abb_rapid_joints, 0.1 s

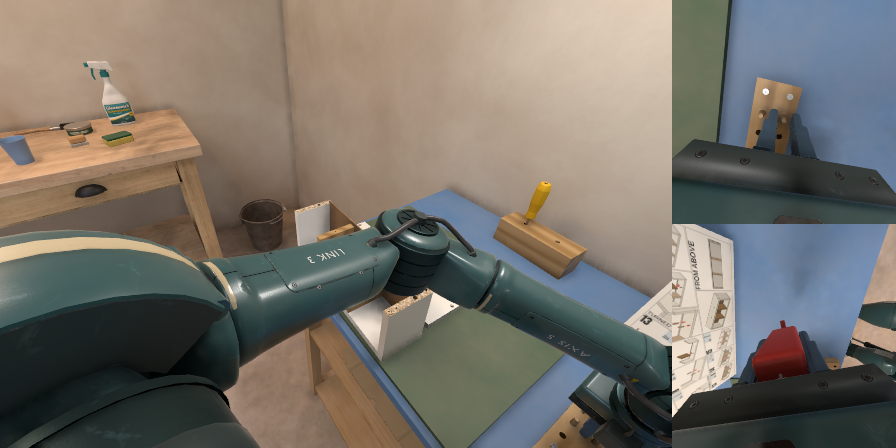R joints 81 58 -72 101 -93 101 -48, 463 -299 1014, 0 1 -100, -100 0 0, 42. L joints 77 -4 -99 71 -111 74 65, 476 -103 847, 20 -4 -98, -25 -97 -1, 18. Torso joints 412. Base. Head 43 36. Camera 93 59 1355, 59 55 -59, 68 -73 0
T_ROB_R: MoveAbsJ [80.7,58.1,-71.5,100.9,-92.6,100.7,-48.2], vmax, fine, tool0;
T_ROB_R: g_MoveTo 41.8;
T_ROB_L: MoveAbsJ [76.9,-4.1,-98.8,70.9,-111.3,73.7,65.1], vmax, fine, tool0;
T_ROB_L: g_MoveTo 18.2;
Set_torso [412.0];
Set_base [0.0,0.0,0.0];
Set_head [43.0,36.2];

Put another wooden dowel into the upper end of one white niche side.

T_ROB_R: MoveAbsJ [80.8,58.1,-71.4,101.0,-92.5,100.8,-48.1], vmax, fine, tool0;
T_ROB_R: g_MoveTo 31.8;
T_ROB_L: MoveAbsJ [76.9,-3.9,-98.9,71.3,-111.3,73.7,65.2], vmax, fine, tool0;
T_ROB_L: g_MoveTo 0.2;
Set_base [0.0,0.1,0.0];
